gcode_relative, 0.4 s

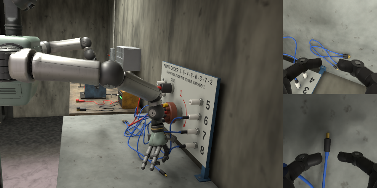R 669 -219 54, 10 -26 -96, -81 -58 8, 24, tips 0 -22 129, 23 103 129, 0 20 131, -23 103 129. L 443 426 255, 21 -34 -92, 0 94 -34, 24, tips 0 22 129, 23 -102 129, 0 -20 130, -23 -103 129. Base. Camera 297 -1124 602, 27 93 -23, 96 -26 6

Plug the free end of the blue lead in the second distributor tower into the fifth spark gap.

T1 G91 G1 X2.0 Y-0.3 Z-10.9 A-0.1 B0.0 C-3.4 S24.8
T2 G91 G1 X-0.1 Y-0.3 Z0.2 A0.0 B0.0 C0.0 S24.4
